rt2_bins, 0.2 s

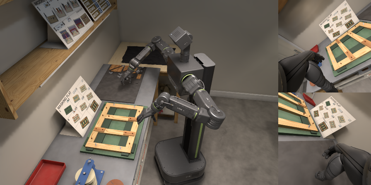R 419 -360 111, 0 0 -100, 99 17 0, 48, tips 13 9 105, 20 69 106, 5 70 106, -8 34 55, -18 32 50. L 421 331 284, 0 0 -100, -96 26 0, 81, tips 13 10 103, 18 -89 104, 3 -90 105, -11 -90 102, -24 -88 86. Base. Camera 677 1287 1243, -18 -78 -60, -97 24 -3

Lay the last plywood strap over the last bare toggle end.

0 105 99 128 128 128 106 104 128 128 128 128 128 128 128 128 128 128 128 128 128 128 128 128 128 128 128 128 128 0 128 128 128 128 128 128 128 128 128 128 128 128 128 128 128 128 128 128
